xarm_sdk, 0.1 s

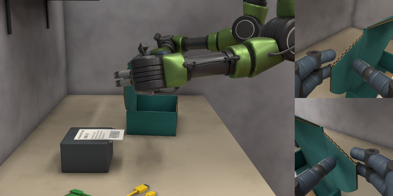R 537 -184 182, 64 73 -22, 75 -66 1, 20, tips 0 -19 145, 12 17 147, -12 18 147. L 538 120 182, 61 -76 -22, -78 -63 0, 21, tips 0 19 145, 12 -19 146, -12 -17 147. Base. Camera 381 1118 363, 10 -97 -23, -100 -10 0
right.set_servo_cartesian([537.1, -183.6, 182.1, 177.3, -77.0, 51.5])
right.set_gripper_position(131)
right.move_thumb(0.0, -19.1, 145.4)
right.move_index(11.5, 16.9, 146.7)
right.move_middle(-11.5, 18.2, 146.5)
left.set_servo_cartesian([537.6, 120.1, 182.2, -179.5, -77.1, -51.8])
left.set_gripper_position(138)
left.move_thumb(0.0, 19.5, 145.3)
left.move_index(11.5, -19.1, 146.5)
left.move_middle(-11.5, -17.1, 146.7)
base.move(0.0, 0.0, 0.0)

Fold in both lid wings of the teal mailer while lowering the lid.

right.set_servo_cartesian([536.2, -180.4, 182.3, 177.3, -76.9, 51.9])
right.set_gripper_position(80)
right.move_thumb(0.0, -14.5, 145.3)
right.move_index(11.5, 12.3, 146.6)
right.move_middle(-11.5, 13.5, 146.5)
left.set_servo_cartesian([537.0, 117.0, 182.5, -179.4, -77.1, -52.6])
left.set_gripper_position(82)
left.move_thumb(0.0, 14.8, 145.3)
left.move_index(11.5, -14.5, 146.5)
left.move_middle(-11.5, -11.6, 146.7)
base.move(0.1, 0.0, 0.0)
